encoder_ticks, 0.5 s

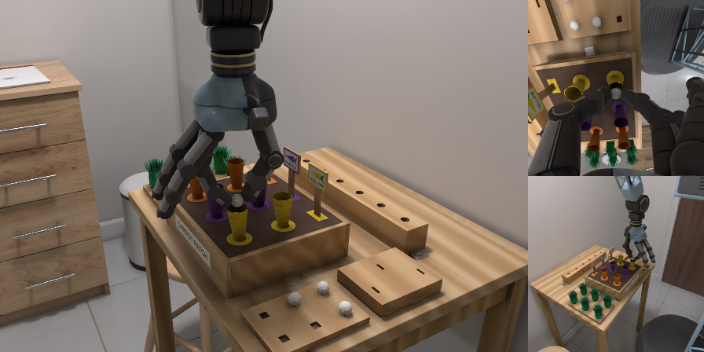R joints -53 68 -27 138 -49 -33 -96, 380 135 148, 0 0 -100, -100 -3 0, 14, tips 0 -19 176, 30 111 167, 0 18 179, -30 110 168. Torso joints 813. Camera 217 -503 472, 28 87 -42, 95 -31 0
1450,2820,1746,3617,1491,1671,955,14,0,-19,176,30,111,167,0,18,179,-30,110,168,813

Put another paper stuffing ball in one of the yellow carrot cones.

1449,2828,1747,3612,1497,1667,953,17,0,-20,176,30,110,168,0,20,179,-30,110,168,813
